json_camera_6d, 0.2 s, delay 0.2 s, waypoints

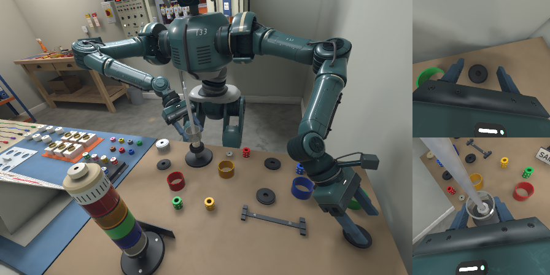R -47 -16 667, 57 82 -9, -76 48 -45, 55. L 351 189 410, 59 80 -7, -72 49 -49, 74. Base. Camera 500, -13 -79 -60
{"right": {"position": [-0.047, -0.016, 0.667], "rotation": [0.327, -0.320, -0.889, -0.756, 0.477, -0.449], "gripper": 0.055}, "left": {"position": [0.351, 0.189, 0.410], "rotation": [0.356, -0.342, -0.870, -0.721, 0.492, -0.488], "gripper": 0.074}, "base": [0.000, 0.000, 0.000]}

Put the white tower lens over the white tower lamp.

{"right": {"position": [-0.043, 0.000, 0.677], "rotation": [0.327, -0.320, -0.889, -0.756, 0.477, -0.449], "gripper": 0.051}, "left": {"position": [0.352, 0.200, 0.417], "rotation": [0.355, -0.339, -0.871, -0.723, 0.491, -0.486], "gripper": 0.074}, "base": [-0.001, 0.000, 0.000]}
